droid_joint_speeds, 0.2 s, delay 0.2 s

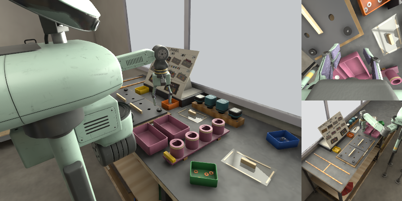R joints -91 108 75 108 68 98 99, 595 246 116, 0 1 -100, 87 -50 -1, 66. Torso joints 581. Base. Camera 96 -447 514, 48 77 -42, 83 -55 -7

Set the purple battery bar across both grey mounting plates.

[0.00, 0.15, -0.03, 0.19, -0.15, -0.11, -1.38, 0.45, 0.000, 0.000, 0.000, 0.00]
